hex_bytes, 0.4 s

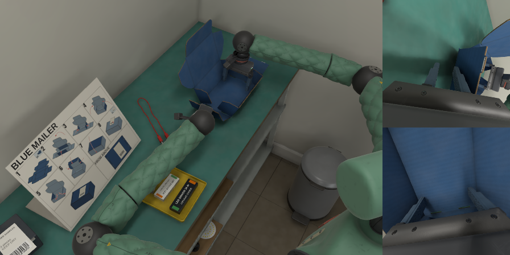R 206 1111 1191, -5 100 -8, -84 0 54, 100. L 46 1078 956, 1 69 72, 40 -66 63, 34. Base. Camera 1127, 1 77 64, 100 -1 0

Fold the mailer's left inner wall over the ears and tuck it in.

8008008008008008001677DC9E484276B8067CF7E0800800800
